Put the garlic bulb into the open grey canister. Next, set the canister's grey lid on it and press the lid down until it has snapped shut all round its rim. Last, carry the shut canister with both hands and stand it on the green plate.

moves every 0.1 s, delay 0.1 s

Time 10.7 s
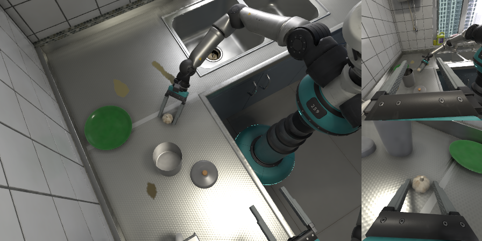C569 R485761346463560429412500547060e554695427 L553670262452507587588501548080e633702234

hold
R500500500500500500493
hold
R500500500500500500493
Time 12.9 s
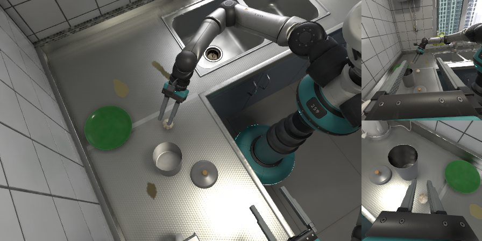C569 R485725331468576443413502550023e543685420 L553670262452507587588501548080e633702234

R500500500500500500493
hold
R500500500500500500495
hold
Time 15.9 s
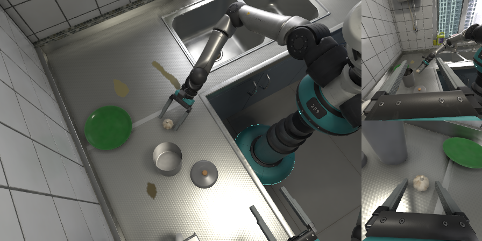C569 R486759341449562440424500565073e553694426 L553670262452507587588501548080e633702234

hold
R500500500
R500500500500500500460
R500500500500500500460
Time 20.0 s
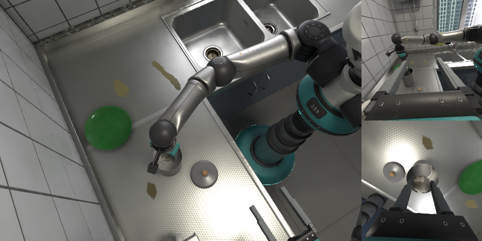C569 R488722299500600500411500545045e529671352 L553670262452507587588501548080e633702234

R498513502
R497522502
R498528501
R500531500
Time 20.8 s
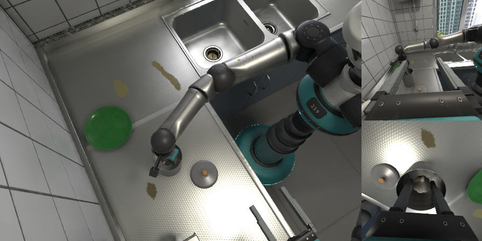C569 R487742300500600500411500545045e530680351 L553670262452507587588501548080e633702234

R499530501
R500526500
R500520499
R500515500
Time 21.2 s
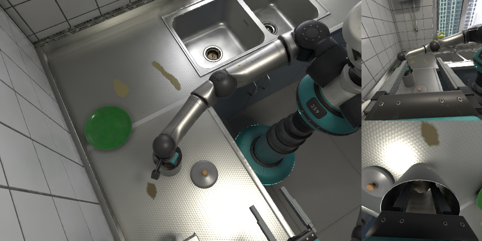C569 R487754300500600500411500545045e533685349 L553670262452507587588501548080e633702234

R500511500500500500510
R500507500500500500508
hold
hold
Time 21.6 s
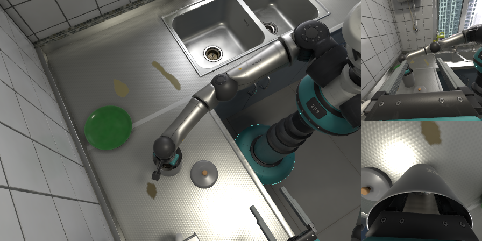C569 R487758300500600500411500545053e534687347 L553670262452507587588501548080e633702234

hold
hold
hold
hold
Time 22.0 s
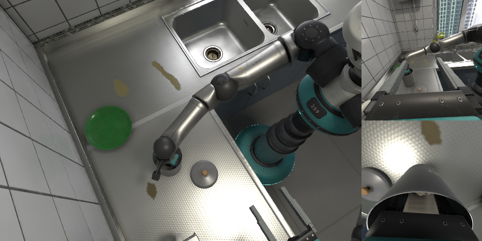C569 R487758300500600500411500545053e534687347 L553670262452507587588501548080e633702234

hold
hold
hold
hold
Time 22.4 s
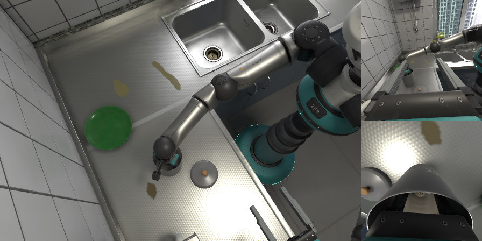C569 R487758300500600500411500545053e534687347 L553670262452507587588501548080e633702234

hold
hold
hold
R500492500
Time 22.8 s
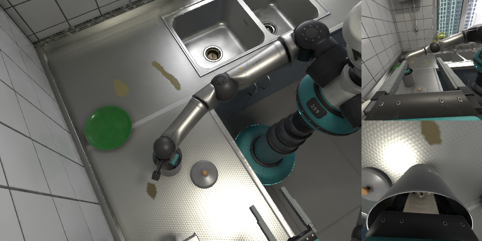C569 R487758300500600500411500545053e534687347 L553670262452507587588501548080e633702234

R500481500
R499466500
R500454500
R500447500
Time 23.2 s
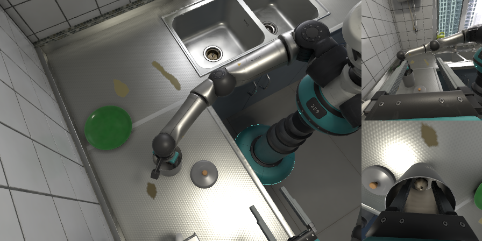C569 R487748300500600500411500545053e532684349 L553670262452507587588501548080e633702234

R500445501500500500527 L500501501500500500464
R500447503499500501500 L497508503499498499500
R498452506497500502500 L493517507498495497500
R495470514491500504500 L489530512496491494500
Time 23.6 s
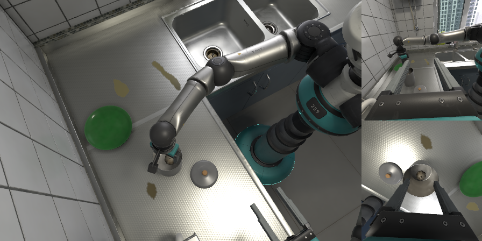C569 R487725301499600499411499545070e529674354 L552672262450508586587501550063e634703234

R491488522485500506500 L484541516494488492500
R490499527482500507500 L482547519493486491500
R491501526482500507500 L482550519493486491500
R493501525483501508500e509520558 L483552518493486490500
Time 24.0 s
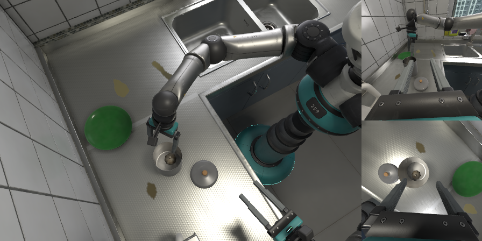C569 R483720310490597477411501545080e525676375 L545690269437521575576496565044e641707236

R493501526483501509500 L483552519492485490500
R495501527483501509500 L483551518492485491500
R497501527483501509500 L484551517492485491500e500512509
R498501526483501509500 L485552517492485491500e494517513
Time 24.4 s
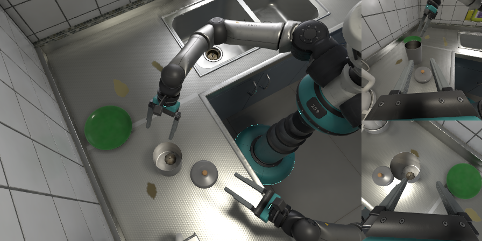C569 R481720321477586454411501546080e531683399 L538712277427538557560494580044e645710239

R499501527483501510500 L486551518492486491500e490521518
R500500527484501510500 L487550516492486492500e487525523
R500499525484500509500 L488546514492487492500
R500499520487500508500 L491536510494489494500
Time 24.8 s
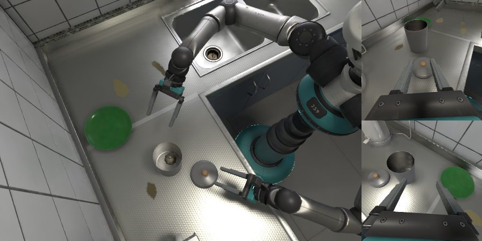C569 R481721332466568436412500547080e543683421 L532734285424553537542497591044e642719246

R499499515490501506500 L494524507496493496500
R500499507 L497512503497496498500
R499501502498500501500 L499504500
R500501500 L500500499500500499500
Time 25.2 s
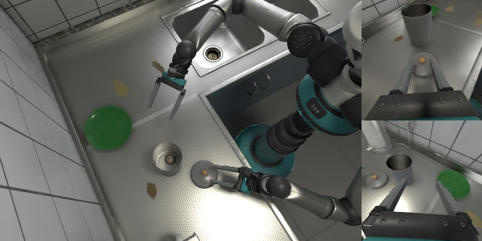C569 R481720338461558428412500548080e550679429 L529742288423558527533500594044e638725254

hold
R500500500
L500501500
L496506501
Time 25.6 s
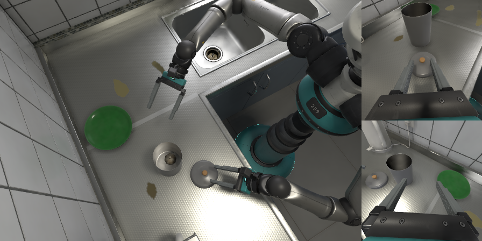C569 R481720338460557428412500548080e550679430 L529742288424559527534500594044e638725254

L493511503
L489515504
L488517504
L488516503
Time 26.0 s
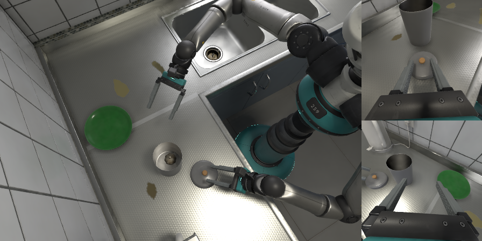C569 R481720338460557428412500548080e550679430 L526747289424559527534500594044e636727256

L490513503
L491511503
L493509503
L496505502
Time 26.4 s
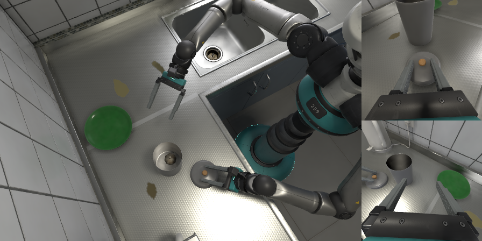C569 R481720338460557428412500548080e550679430 L521753290424559527534500594044e633728259

L499502501
L500502500499500500460
L500502500500500500460
L501502500500500500460
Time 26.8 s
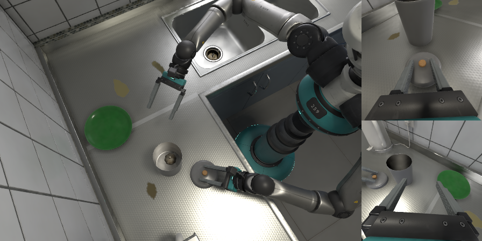C569 R481720338461557428412500548080e550679430 L521753290423558527534500594038e632729259

L501502500500500499466
hold
hold
hold
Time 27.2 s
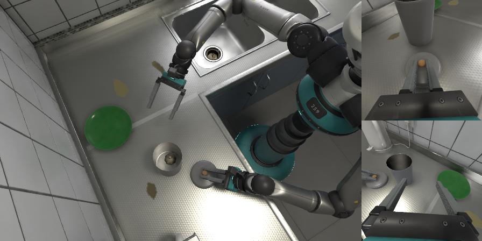C569 R481720338461557428412500548080e550679430 L521753290424558527534500594020e632729259

hold
L500493500
L500482500
L498465500
L499454500
